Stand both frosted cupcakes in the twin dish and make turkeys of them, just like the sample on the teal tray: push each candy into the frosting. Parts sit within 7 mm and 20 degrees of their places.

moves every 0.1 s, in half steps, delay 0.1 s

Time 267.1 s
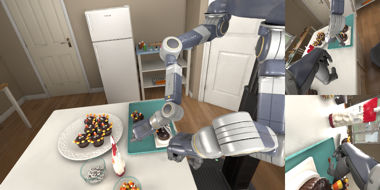C531 R481642382473582551411500454010t518529606i518565608m506543574r490540566l479539559e526554433 L521610324500600500562500422009t518470606i518435608m507457574r490460566l478461559e585606331

R500516496500496500500
R501512497
Ri500495500
Ri500495500
Rt499501500i500495500
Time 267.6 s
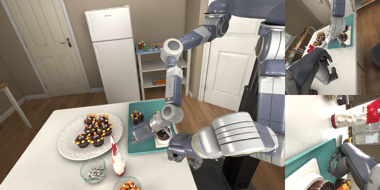C531 R481645381473582551412500453001t518534607i518558608m506543574r490540566l479539559e527556432 L521610324500600500562500422009t518470606i518435608m507457574r490460566l478461559e585606331

Rt500499499i500499499
Rt500501498i500499498m500500498r500500499l500500499e500508504
Rm500500497r500500497l500500497
R502496504t500503499i500497499m500500497e498508510
R503488501m500500497r500500497
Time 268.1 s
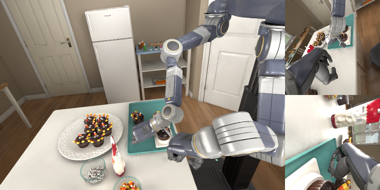C531 R481644381473582551412500453001t518534606i518557607m506543572r490540563l478539557e527557433 L521610324500600500562500422009t518470606i518435608m507457574r490460566l478461559e585606331

R503484501m500500497r500501498l500501498
R501486502
R502494504
hold
hold
R504482503497502499500
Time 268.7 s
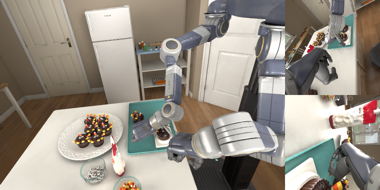C531 R481642381473582551412500453001t517534606i518557608m506543569r490541561l478540555e526556434 L521610324500600500562500422009t518470606i518435608m507457574r490460566l478461559e585606331

R505464502493504499500
R510452497483512498500
R514446497476520497500e484468517
R521446493465530498500e485466524
R528450492458536502500
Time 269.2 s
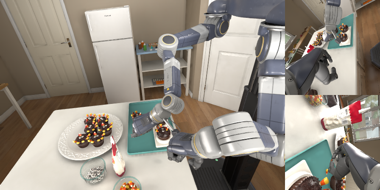C531 R483632380479589541407495464001t517534606i518557608m506543569r490541561l478540555e522548439 L521610324500600500562500422009t518470606i518435608m507457574r490460566l478461559e585606331

R532460492454540506500
R532466492452544512500
R534476491454546515500
R537484489454546520500e506516490
R540492490457548525500e514526475
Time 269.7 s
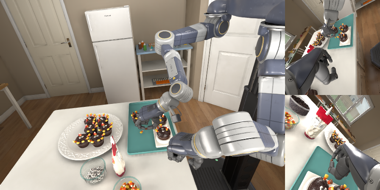C531 R491623376480598507403479508001t517534606i518557608m506543569r490541561l478540555e521549442 L521610324500600500562500422009t518470606i518435608m507457574r490460566l478461559e585606331

R543498491458550528500e523536461
R540508495465546527500e528542458
R536516499472540524500t501503499m500501499r499500499l501500499e531542459
R530522505482528516500t501502499e526536468
R525524509489516510500e518526482
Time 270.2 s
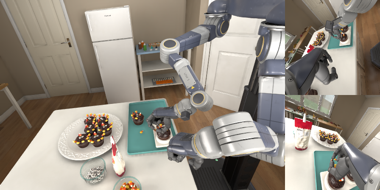C531 R501625373456589488422468553002t517534606i518557608m506544568r490541561l479540555e528559433 L521610324500600500562500422009t518470606i518435608m507457574r490460566l478461559e585606331

R517522511
R512516510499502503500
hold
hold
R501498502
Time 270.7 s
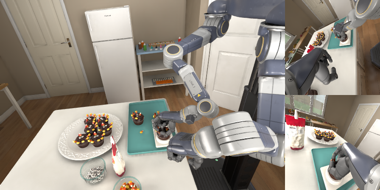C531 R504629375452587488426467558002t518534606i518557608m506544568r490541560l479540554e529562432 L521610324500600500562500422009t518470606i518435608m507457574r490460566l478461559e585606330

hold
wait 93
Rt500501500
Ri500499500
Rt500499500i500501500
Rt500497500i500503500
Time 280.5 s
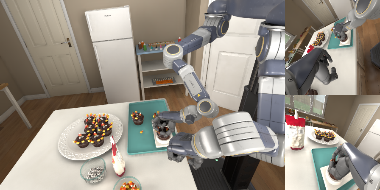C531 R503629375452587488425467558002t518534607i518557608m506544568r490541560l479540554e529562432 L521610324500600500562500422009t518470606i518435608m507457574r490460566l478461559e585606330

Rt500496501i499504500
Rt500495501i499507500m500500501r500500501l500500501
Rt500498500i499505500m500499503r500500502l500500502
Rm500499504l500499503
Rm500500505r500500502l501499503
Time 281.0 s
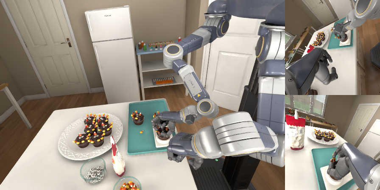C531 R503629375452587488425467558010t518529607i518564608m506544569r490541562l478540556e529562432 L521610324500600500562500422009t518470606i518435608m507457574r490460566l478461559e585606330

Rr500500502l501499503
R503494501m500500502r500500502
R504480498m500500501r500500502
R500466500503496496500r500500502l500500501
R488462511512486485500
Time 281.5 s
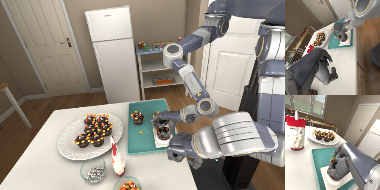C531 R504626374453587488425467558010t518529607i517564608m506543574r490541565l479539559e528560433 L521610324500600500562500422009t518470606i518435608m507457574r490460566l478461559e585606330

R472466524522478473500
R458480536532472465500e465454554
R451498544538468460500e471456552
R447514546542468460500
R449528545544470463500
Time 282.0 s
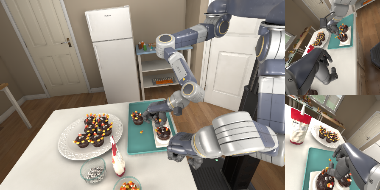C531 R494622383481598505407480530010t518529607i517564608m506544574r490541566l479539560e520550445 L521610324500600500562500422009t518470606i518435608m507457574r490460566l478461559e585606331

R454546542544472468500
R460558536542476473500
R472564528533482481500e515530472
R481562519523488488500e518532470
R490550512513494495500e517530477
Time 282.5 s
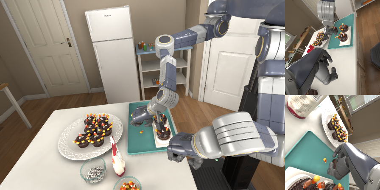C531 R484636393501592539400499506010t518529607i517564608m506544574r490541566l479539560e522556441 L521610324500600500562500422009t518470606i518435608m507457574r490460566l478461559e585606330

R498534505e513522486
R504516503
hold
hold
hold
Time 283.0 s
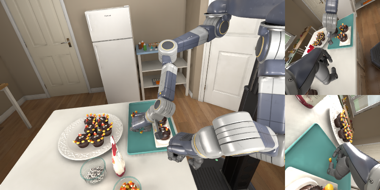C531 R483643394502591542400500504010t518529607i517564608m506544574r490541566l479539560e524558440 L521610324500600500562500422009t518470606i518435608m507457574r490460566l478461559e585606331

hold
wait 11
R499508503t500505500i501495500
R496516502
R496512502i501495500
Rt499502500i500494500
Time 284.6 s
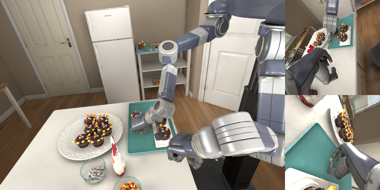C531 R482645394502591542400500504004t518533607i518560608m506544574r490541566l479539560e525560439 L521610324500600500562500422009t518470606i518435608m507457574r490460566l478461559e585606331

Ri500495500
Ri500499500
Rt500500498i500499498r500500499l500500499
Rm500500497r500500497l501500498
Rt501502498i501496498l501500497
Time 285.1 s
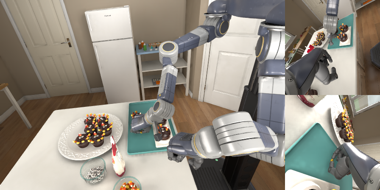C531 R482645394502591542400500504002t517533606i518557608m506544574r490541565l478539559e525560439 L521610324500600500562500422009t518470606i518435608m507457574r490460566l478461559e585606331

R503494501i501497500m500500497r500500497
R503488501m500500497r500501497l500501498
R502482504t500502499i500497499l500501498
R502486504
hold
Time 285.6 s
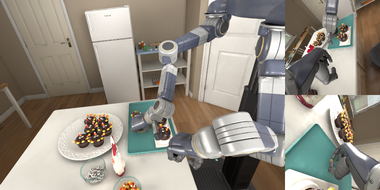C531 R482643394501591542400500504001t518534606i519556608m506544569r490541561l479540556e524559440 L521610324500600500562500422009t518470606i518435608m507457574r490460566l478461559e585606331

hold
hold
hold
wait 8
R504480500498498501500
R507458496495496503500
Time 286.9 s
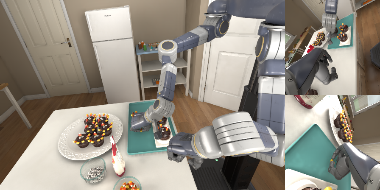C531 R482642394501591542400500504001t517534606i518556608m507544569r490541561l479540555e524558440 L521610324500600500562500422009t518470606i518435608m507457574r490460566l478461559e585606331

R515438490488490506500e478456532
R525426483479484511500e475446543
R536422474470480516500e478450548
R547426464461476520500e482458552
R552440457456474523500t501502499i501497498m500500499e487474545
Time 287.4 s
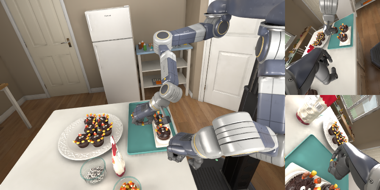C531 R488625388487596523401489492001t517534606i518556608m507544569r490541561l479540555e518545452 L521610324500600500562500422009t518470606i518435608m507457574r490460566l478461559e585606331

R556460455451474523500r500500499l500500499e493492533
R557484454448476521500
R556502457446478517500
R551524464450482513500
R544540477455486510500e510564511
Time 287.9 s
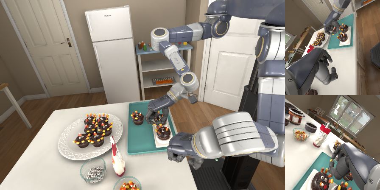C531 R502618373469591473409464482001t518534606i519556608m507544568r490541560l478540554e517552460 L521610324500600500562500422009t518470606i518435608m507457574r490460566l478461559e585606330

R532544492470490507500
R521540505482494505500
R511530512
R506520512e507526517
R502508508e507522517
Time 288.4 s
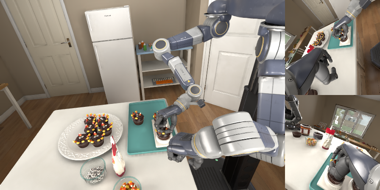C531 R508628372468582454412456484001t518534606i519556608m507544568r490541560l478540554e519563463 L521610324500600500562500422009t518470606i518435608m507457574r490460566l478461559e585606330

Re505516513
hold
hold
hold
hold
hold
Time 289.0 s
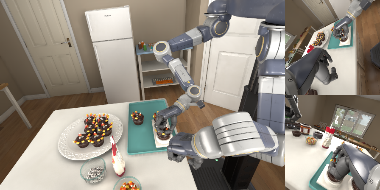C531 R508629372468583454411456484001t518534606i519556608m507544568r490541560l478540554e520565464 L521610324500600500562500422009t518470606i518435608m507457574r490460566l478461559e585606331

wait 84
R501482497
R497466495
R485454497508502494500
R468450503519506488500e484444499
R448464516528510481500e484434499
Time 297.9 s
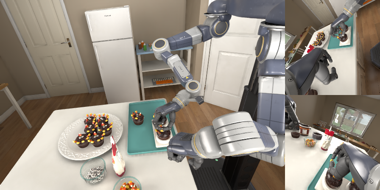C531 R504621372470587460409461483001t518534606i519556608m507544568r490541560l478540554e518558465 L521610324500600500562500422009t518470606i518435608m507457574r490460566l478461559e585606331

R434488525535514473500e488438495
R428520531536516470500
R433546531533516469500
R445568529528516472500
R457580522522514477500e509530466
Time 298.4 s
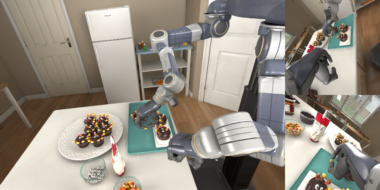C531 R486629380492599492401491489001t518534606i519556608m507544568r490541560l478540554e517551461 L521610324500600500562500422009t518470606i518435608m507457574r490460566l478461559e585606331

R474578516515510485500e511532465
R485564510509506491500e511530474
R495542507
R500524504
R502512504
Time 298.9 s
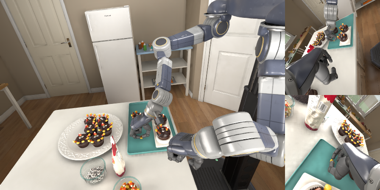C531 R482644382500600500400500494001t518534606i519556608m507544568r490541560l478540554e519558455 L521610324500600500562500422009t518470606i518435608m507457574r490460566l478461559e585606331

hold
hold
hold
Rt501501499i500498499
Rt500501500i500499500
Rt500499500i500501500
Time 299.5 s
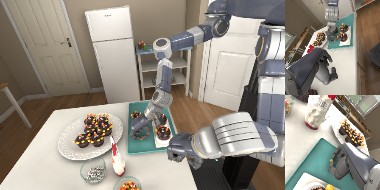C531 R482644382500600500400500494001t518534606i519556608m507544568r490541560l478540554e519559455 L521610324500600500562500422009t518470606i518435608m507457574r490460566l478461559e585606331

Rt500497500i500503500
Rt500496501i500504500
Rt500496500i499507500m500500502r500500502l500500502
Rt499498500m500500504r500499504l500499503
Rm500500505r500499505l501499504
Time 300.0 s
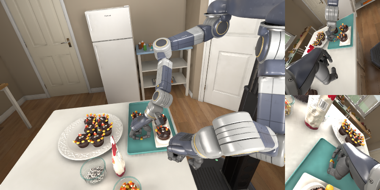C531 R482644382500600500400500494009t518529607i518563608m507544570r490541562l478540556e519559455 L521610324500600500562500422009t518470606i518435608m507457574r490460566l478461559e585606331

Rm500500504r500499503
R504498503r500500502
R504494503l500500501
R501486502m500500501r500500501
R501478502l500500501
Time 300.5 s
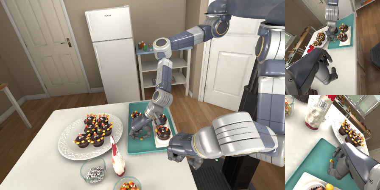C531 R482643382500600500400500494009t517529607i518564608m507544573r490540565l479539559e519558455 L521610324500600500562500422009t518470606i518435608m507457574r490460566l478461559e585606331

R502484504
hold
hold
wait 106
R503492501506496499500
R502486499517492498500
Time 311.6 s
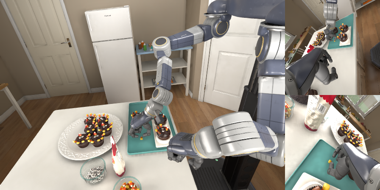C531 R482641382500600500400500494009t517529607i518564608m507543574r490540566l479539560e519557455 L521610324500600500562500422009t518470606i518435608m507457574r490460566l478461559e585606331

R502488499529484499500
R504494498540478499500e512486442
R504498500551476503500
R506500499555474505500
R507504501548476506500
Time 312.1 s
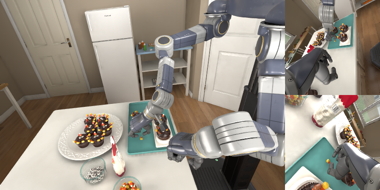C531 R483639383497594535403505477009t517529607i518564608m507543574r490540566l479539560e523555440 L521610324500600500562500422009t518470606i518435608m507457574r490460566l478461559e585606331

R505506502539482506500
R504512503525490505500
R504516503511494503500
R502510504
hold
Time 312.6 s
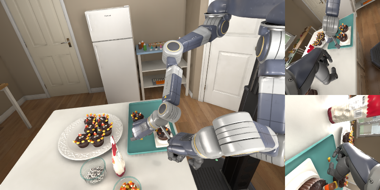C531 R483642384488581557406509467009t517529607i518564608m507543574r490540566l479539560e528559431 L521610324500600500562500422009t518470606i518435608m507457574r490460566l478461559e585606331

hold
hold
hold
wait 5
R500508500500498500500t500504500i500496500
R499516498500494500500t500505500i500495500
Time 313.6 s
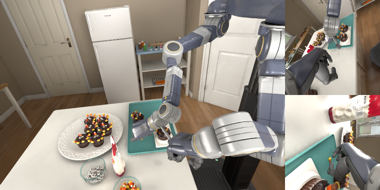C531 R483642384487582556406508467009t517529607i518564608m507543574r490540566l479539560e529559431 L521610324500600500562500422009t518470606i518435608m507457574r490460566l478461559e585606331

R500514500i500495500
Rt500503500i501495500
Ri501495500
R504500503t500502500i501495500
Rt500499499i500499499
